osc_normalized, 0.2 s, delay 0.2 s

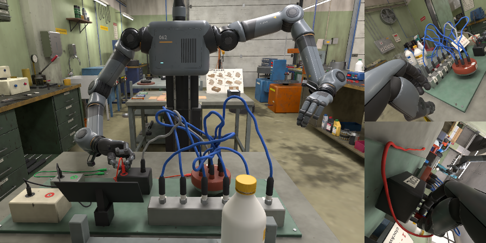R 562 -154 108, 89 43 -17, -43 90 2, 5, tips 17 36 124, 25 59 125, 6 57 123, -13 42 60. L 420 470 222, 17 -39 -90, -82 45 -35, 24, tips 16 -27 124, 25 -67 125, 6 -67 125, -13 -41 66. Base. Camera 1281 106 473, -96 -8 -28, -8 100 -1

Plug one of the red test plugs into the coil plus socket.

[-0.001, -0.003, -0.043, -0.005, 0.007, 0.000, 1.00, 0.000, 0.000, 0.000, 0.000, 0.000, 0.000, 0.000, 0.000, 0.000, 0.000, -0.003, 0.008, 0.000, 0.000, 0.000, 0.000, 0.000, 0.000, 0.51, 0.000, 0.000, 0.000, 0.000, 0.000, 0.000, 0.000, 0.000, 0.000, 0.000, 0.000, 0.000, 0.000, 0.000, 0.000]
